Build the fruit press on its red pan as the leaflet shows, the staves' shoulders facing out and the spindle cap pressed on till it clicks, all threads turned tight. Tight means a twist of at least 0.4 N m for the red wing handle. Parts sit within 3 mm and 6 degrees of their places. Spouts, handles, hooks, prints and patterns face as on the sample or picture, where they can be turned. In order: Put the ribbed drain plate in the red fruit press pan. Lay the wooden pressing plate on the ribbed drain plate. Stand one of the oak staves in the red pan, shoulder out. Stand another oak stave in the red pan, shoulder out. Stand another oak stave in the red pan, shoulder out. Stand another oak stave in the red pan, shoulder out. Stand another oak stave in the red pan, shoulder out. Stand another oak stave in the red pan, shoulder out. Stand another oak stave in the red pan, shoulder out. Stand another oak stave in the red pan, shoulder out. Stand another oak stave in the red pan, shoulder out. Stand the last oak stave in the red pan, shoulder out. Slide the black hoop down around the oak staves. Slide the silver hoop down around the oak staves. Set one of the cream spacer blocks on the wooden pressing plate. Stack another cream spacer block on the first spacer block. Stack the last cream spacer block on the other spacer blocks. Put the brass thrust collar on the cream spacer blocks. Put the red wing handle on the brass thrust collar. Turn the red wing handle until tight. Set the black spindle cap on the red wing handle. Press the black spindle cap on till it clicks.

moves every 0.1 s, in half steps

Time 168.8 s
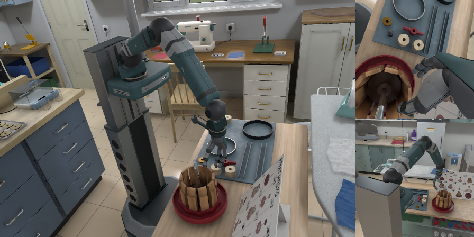C532 R509680449456580459560560552069t515507624i524590625m507591625e477560502

R580514539493514493500t500513500i500487500m500488500
R590526549494516491500t500511500i500487500m500488500
R599532560494518489500t500509500i500488500m500488500
R604536568494520489500t500508500i500488500m500488500
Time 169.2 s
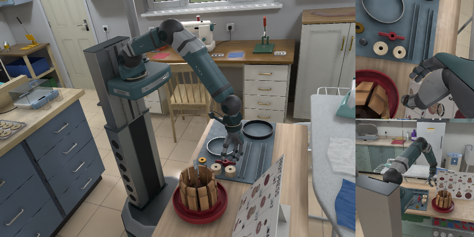C532 R528685459456581461570558542038t515522624i524573625m507575625e486565508

R604536574496520487500t500509500i500489500m500488500
R601534577496520484500t500501500i500499500m500499500
R599532583497520483500t501514496i499493498m500494497
R596532588499518484500t500502500i500499500m500498500
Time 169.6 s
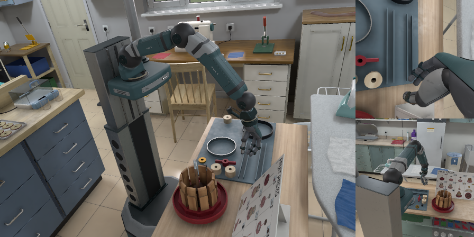C532 R550692475459584465581552529022t515530624i524565625m507567625e496572517

R593532594501518484500t501514496i499492498m499492498
R587532597501518484500t503523491i498487496m499487496
R584530599504518484500t500497501i500501501m500501501
R579528602504518484500t500503500i500499500m500498500
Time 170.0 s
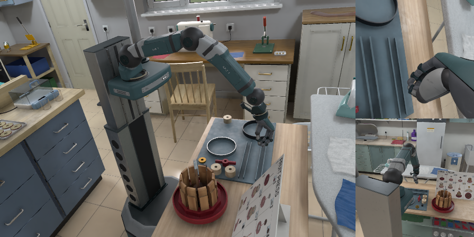C532 R569699495464589472589542518000t517546619i523557623m506556622e504579527

R576528605506516483500t498486505i501505502m501506503
R572528609507516484500t499491503i501503501
R567526613510516484500
R564524613510516484500
